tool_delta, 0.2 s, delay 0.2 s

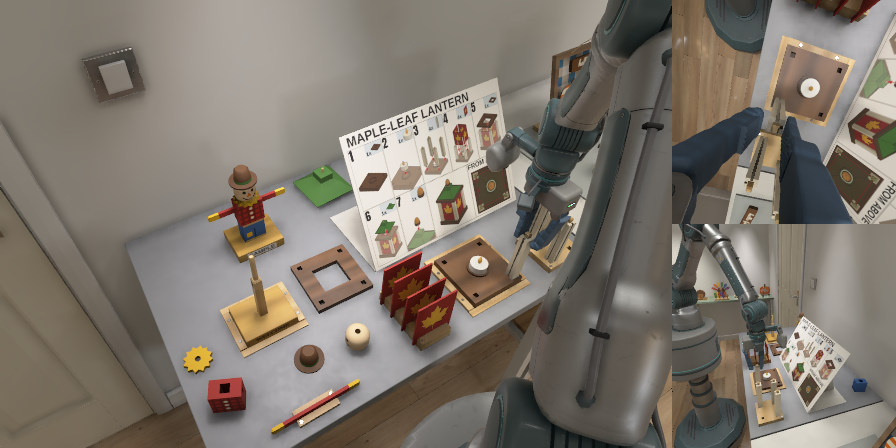R 361 707 639, 0 100 1, -51 -1 86, 27. Base. Camera 852, 0 73 68, 100 1 0

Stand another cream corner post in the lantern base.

R468510457500500500504 B500500500
